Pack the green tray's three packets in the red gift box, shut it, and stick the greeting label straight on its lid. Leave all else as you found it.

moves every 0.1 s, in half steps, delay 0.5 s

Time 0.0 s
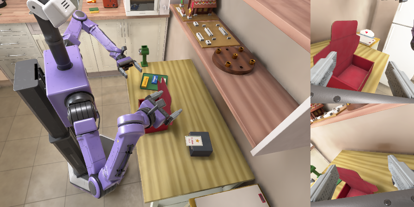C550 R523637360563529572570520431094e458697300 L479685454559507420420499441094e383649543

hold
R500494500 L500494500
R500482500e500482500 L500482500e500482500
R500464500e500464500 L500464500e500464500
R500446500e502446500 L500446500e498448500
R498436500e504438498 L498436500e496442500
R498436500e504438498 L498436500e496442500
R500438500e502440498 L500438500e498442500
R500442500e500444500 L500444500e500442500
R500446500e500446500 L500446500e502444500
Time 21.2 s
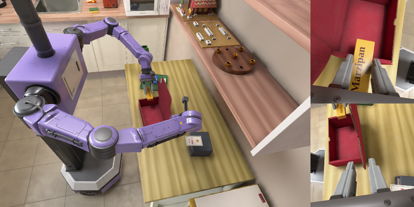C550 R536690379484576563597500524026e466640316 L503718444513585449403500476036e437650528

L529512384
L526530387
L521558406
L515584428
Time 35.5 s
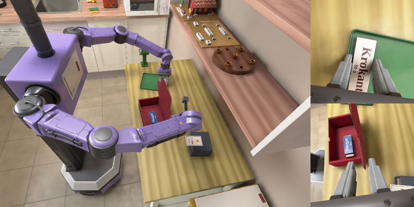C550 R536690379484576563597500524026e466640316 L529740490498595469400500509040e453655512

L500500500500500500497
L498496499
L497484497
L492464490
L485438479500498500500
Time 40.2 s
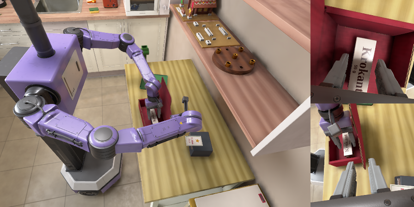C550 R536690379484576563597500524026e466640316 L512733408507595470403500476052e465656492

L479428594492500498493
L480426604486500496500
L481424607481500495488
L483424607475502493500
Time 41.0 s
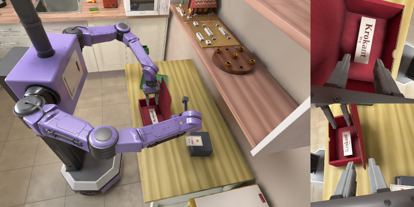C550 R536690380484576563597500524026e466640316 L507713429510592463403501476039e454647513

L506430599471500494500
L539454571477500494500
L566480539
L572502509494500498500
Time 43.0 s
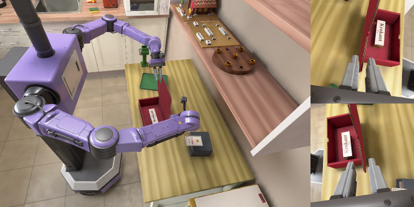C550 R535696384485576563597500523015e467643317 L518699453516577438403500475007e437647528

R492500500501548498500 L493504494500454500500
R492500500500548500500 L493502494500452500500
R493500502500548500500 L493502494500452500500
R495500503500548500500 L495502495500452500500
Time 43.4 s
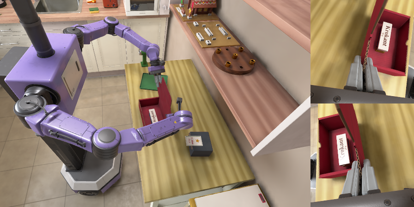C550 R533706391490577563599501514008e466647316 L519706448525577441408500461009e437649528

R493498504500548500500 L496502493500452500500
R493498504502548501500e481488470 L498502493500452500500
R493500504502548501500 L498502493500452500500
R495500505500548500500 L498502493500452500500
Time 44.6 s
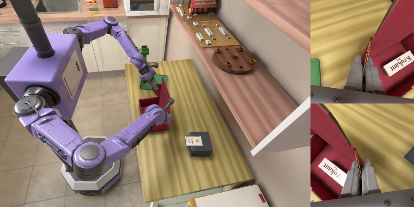C550 R529706392540576551578500438008e458641300 L516706445560576476463500407009e438649527

R489504503506548485500 L492504492501456482500
R488506505507546481500 L488506491501456480500
R487506503510544478500 L488506491500458477500
R485508502513540475500 L486508492501462473500
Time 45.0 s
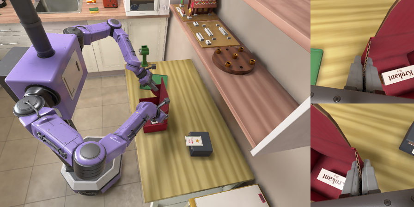C550 R527706393557573538557499418008e458641301 L515706444568573495491502400008e443652523

R482512499514536471500 L482510491501466467500
R486510498511526476500 L485508494502476471500
R492508500
R498502499502506492500
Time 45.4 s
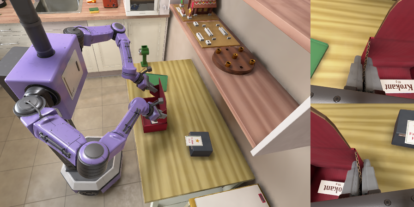C550 R524707394571565525535499406008e460645304 L513707442575565512515501401008e450654516

hold
L500500500
hold
hold
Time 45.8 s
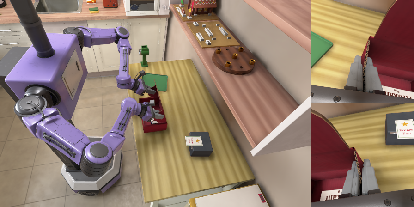C550 R522708394581555519522501402008e460650306 L511709441581554522527498404008e456656509

R496502501501502496500 L498502499501500496500
R490504499503506490500 L494504498501502490500
R481508501505510481500 L488508497504502478500
R475512500508514471500 L482512497506502469500
R471516500510512463500 L480516497508500463500
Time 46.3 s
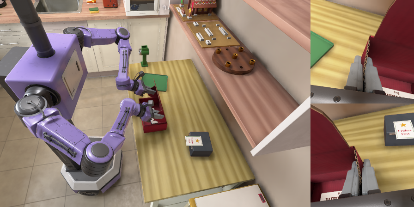C550 R522708394582554518521501402008e460650306 L511709441582553523528498404008e456656508

R473520499511508459500 L480518497509500461500
R476522498511504458500 L481522495507500458500
R478524496510502457500 L481522495507500458500
R480524497510500457500 L483524495509500459500
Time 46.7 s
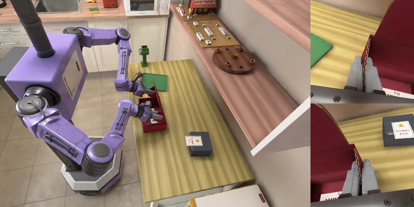C550 R520709394587547516517501401008e461653308 L509709440587545523526497404008e457657507

R482524497508500456500 L485524496509500461500e512536449
R486520498507500465500 L486520496506500469500e502540463
R490516499505500472500 L490516497504500476500e493538481
hold
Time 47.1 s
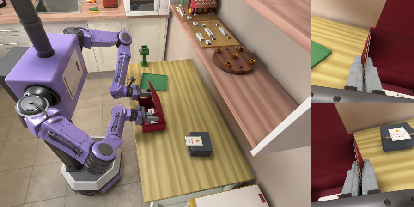C550 R515713393597522515514504401008e460660311 L506713440595520524525496403008e460660500

hold
hold
hold
R500502500500500500497 L499500498500500500497
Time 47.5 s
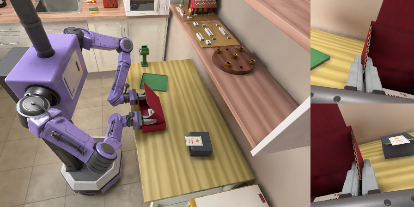C550 R513716393599502515515505401008e460667315 L504716439597502524524495403008e461666493

hold
hold
R500500500 L500500500
hold
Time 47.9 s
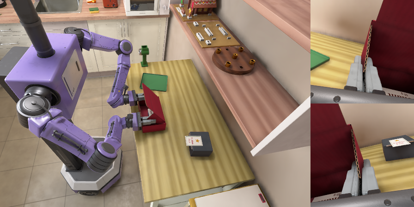C550 R513716393599500515515505401008e459668316 L503716439597500524524495403008e461667493

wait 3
R498502499
R496506499 L498506499e495510503
R494512498 L496512499e490518506
R492520498 L494520498e484526504
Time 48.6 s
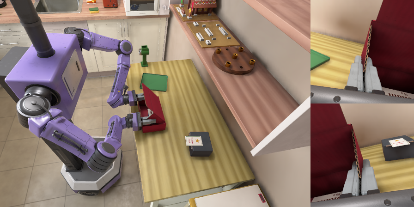C550 R513716393599500515515504401007e459668316 L503716439597500524524495403007e460667493

R490526499 L492526498e484528504
L494522498e487520503
hold
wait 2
R498504499
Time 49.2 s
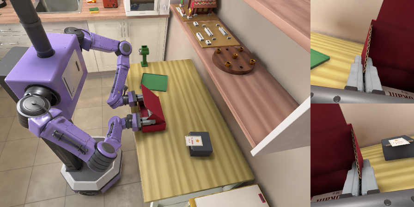C550 R512718393599499515515504401007e459670316 L503718439597499524524495403007e459670494

hold
L500504500499500502520
hold
L500502500
hold
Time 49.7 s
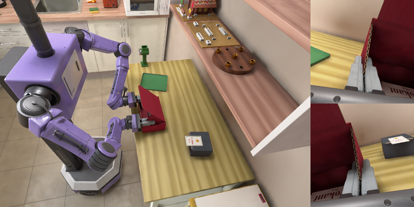C550 R512719393599499515515505401007e459670317 L502720439597499524524495403007e458672494

hold
hold
L494498498e494506507
L482494497501502502500e483516516
L458486493503504505500e462534533
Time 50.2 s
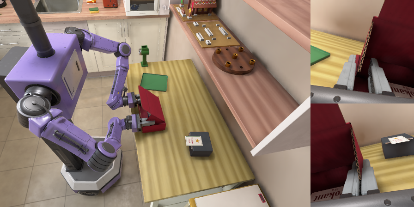C550 R512719393599499515515505401007e459670317 L502720439597500524524495403027e458672494

L428476489504506509500e435554549
L414470489505506514500e425554554
L413470493506506522500e437538547
L432476500509506529500e463510538
L459488507509504538500e488486530
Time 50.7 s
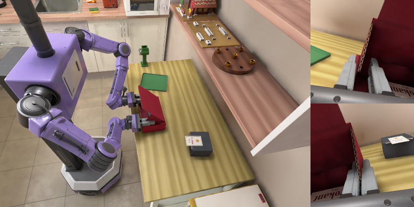C550 R512719393599499515515505401007e459670317 L500719438597501523523495403027e455674496

L480498513511502544500
L493502519510500546500
L494502521510500548500
L494502523510500548500
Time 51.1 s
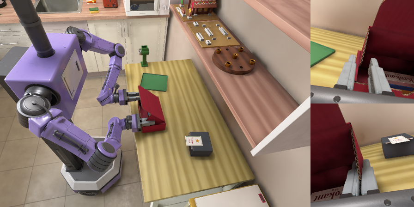C550 R512719393599499515515505401007e459670317 L486715437597512520520501402027e445681504

L494500523510500548500
L496500524508500548500
L497498526507500550500
L497498528505500549500
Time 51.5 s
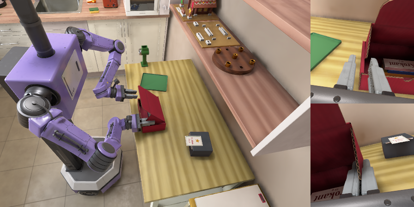C550 R512719393599499515515505401007e459670317 L483715440591535521518511402027e446675509

L496494530505500549500
L498492531503500549500
L501490534503502551500
L503488536501502550500
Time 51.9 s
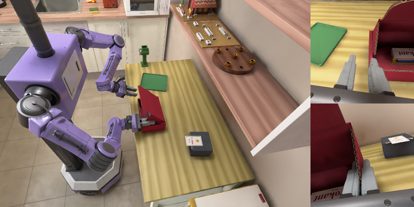C550 R512719393599499515515505401007e459670317 L482715444579557523513521403027e445669514

L507484541497504551500
L513480545495504550500
L522476549489506547500
L530470552484510543500
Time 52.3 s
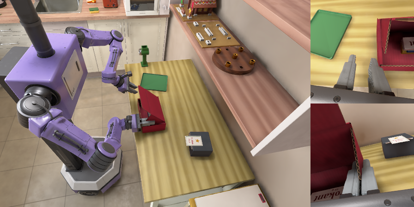C550 R512719393599499515515505401007e459670317 L482713449560576525507526404027e443665519

L542464553477516537500
L553460550469522529500
L562462540464526517513
L565464528461528506500
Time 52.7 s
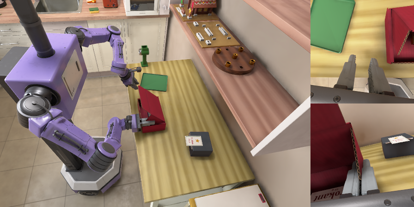C550 R512719393599499515515505401007e459670317 L484710456537590522497525403027e438660524

L564470517461528500511
L562474507462530494500
L561480498463530492509
L559484489463532490500
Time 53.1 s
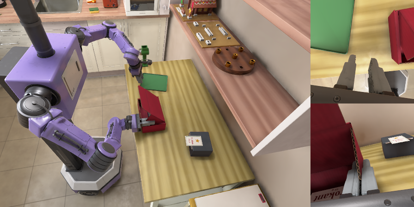C550 R512719393599499515515505401007e459670317 L493704465520598501481505402040e431655530

L557490480463532490508
L555494471463532490500
L554500461463532492509
L551504450464532494500
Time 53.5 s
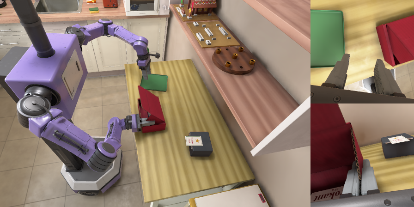C550 R512719393599499515515505401007e459670317 L502700467521596480467488407057e427654532

L550510437463532498509
L548518424465532501500
L543526408463530507511
L537534394463526513500
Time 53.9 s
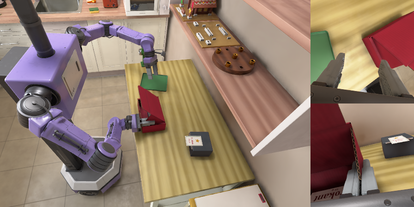C550 R512720393599499515515505401007e459670317 L512699462519587454447469421074e430656530

L531542384463522521500
L523548378464516527500
L517550376467512530500
L511550381470508533500
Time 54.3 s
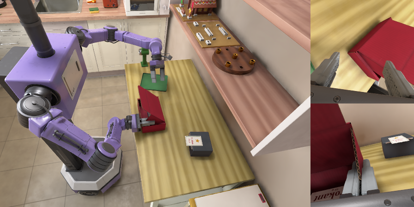C550 R512720393599499515515505401007e459670317 L519701451509577437436456437094e439663523

L507542398477504531500
L504532424483502524500
L502520453490500516500
L500512477
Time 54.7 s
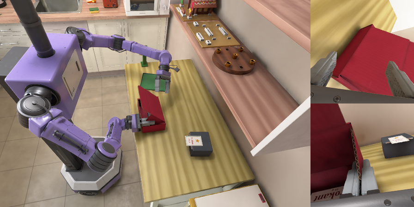C550 R512720393599499515515505401007e459670317 L524708432492562422438436456094e451670507

hold
L501502498
hold
hold
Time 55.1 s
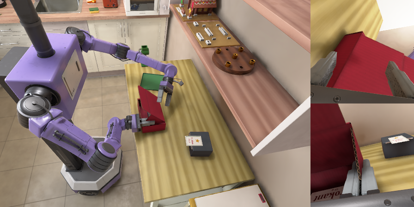C550 R512720392599499515515505401007e459670317 L525714418481550416447422465094e457674493

L492506500
L484512500
L478518498
L478516498
L484512498
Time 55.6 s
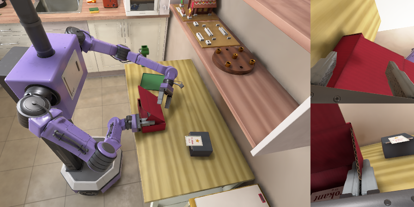C550 R512720393599499515515505401007e459670317 L525715417481550415448421466094e458674491

R500504500501500502519
hold
hold
hold
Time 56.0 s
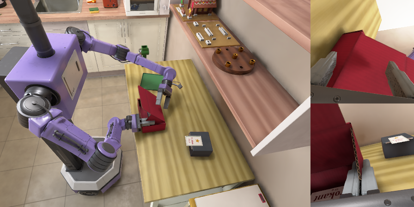C550 R512720393599499515515505401007e459670317 L521717416481550415448421466094e455676494

hold
hold
hold
hold
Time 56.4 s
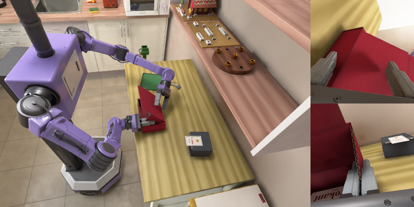C550 R512720393599499515515505401007e459670317 L521718416481550415448421466094e455676494

R498498499
R486496496498498499500 L500502500
R471494494
R437490487494496498500
R412484482494496500500e476508465
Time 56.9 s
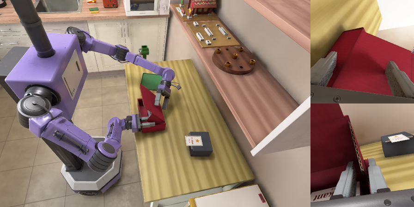C550 R512720393599500515515506401026e459670317 L521718416481550415449421466094e455676494

R398478485490496506500
R406470493488498513500
R433466511485502523500
R460462526483506533500
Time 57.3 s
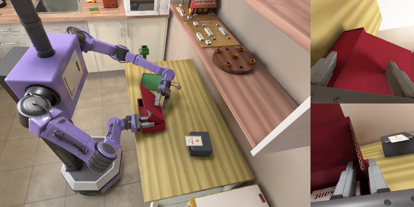C550 R509719392599500516516505401026e458670315 L521718416481549415449421466094e455676494

R477456539483508541500
R477452546486508546500
R472446548487508548500
R468442549489508549500
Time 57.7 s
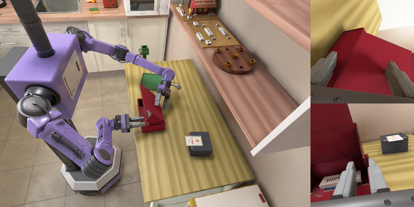C550 R494716390598505518518500402026e455670309 L521718416481550415449421466094e455676494

R463436552491506549500
R460430556495504550509
R462424558499500549500
R468420556501496550500
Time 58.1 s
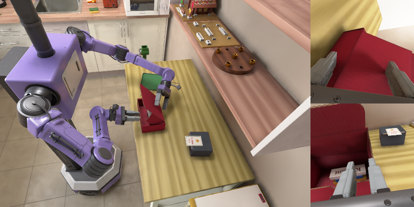C550 R489709396595529512514495401026e459667313 L521718416481550415449421466094e455676494

R490422545503492549500
R514430533503490544500e502506515
R533450517503492536500
R536470506500494525500
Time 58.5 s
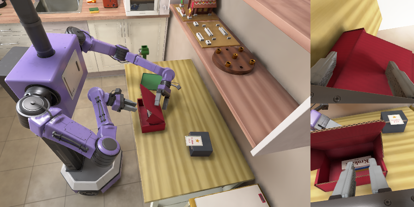C550 R483698405583555507512494401035e465662322 L521718416481550415449421466094e455676494

R527488499
hold
hold
hold
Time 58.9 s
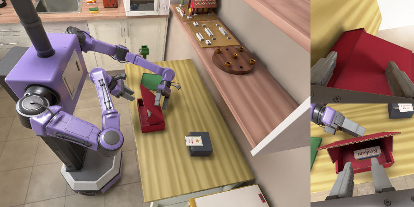C550 R482686412566575510517498402035e466661326 L521718416481550415449421466094e455676494

R512498501500500506500
R524498504499500512500
R532504504499500512500
R529514506498500508500
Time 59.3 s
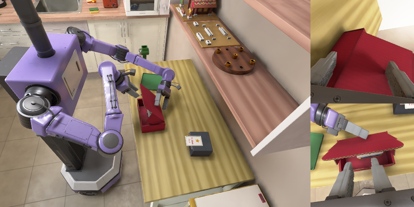C550 R486683412559580511519500402035e466662326 L521718416481550415449421466094e455677494

R522524504500500500500
R510530501503502490500
R500530500504500485500
R494530498503500482500
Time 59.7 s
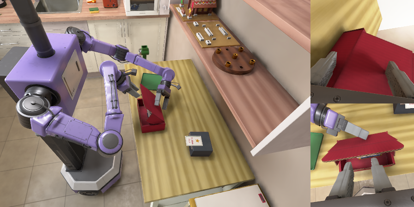C550 R488683412556582511519500402035e466662327 L521718416481550415449421466094e455676494

R490532497503500480500
R486536496504500478500
R485540496504500476500
R485544496504500476500
